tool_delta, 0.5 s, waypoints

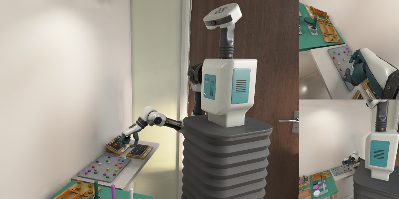R -120 499 1172, -13 99 -7, -96 -14 -25, 11, tips 18 29 106, 18 66 108, 6 43 74, -10 40 66, -21 39 60. Base. Camera 1445, 0 19 98, 100 0 0

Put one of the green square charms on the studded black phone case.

R504460523512496508501t500500500i500500500m500500501r500499500l500500500 B500500500
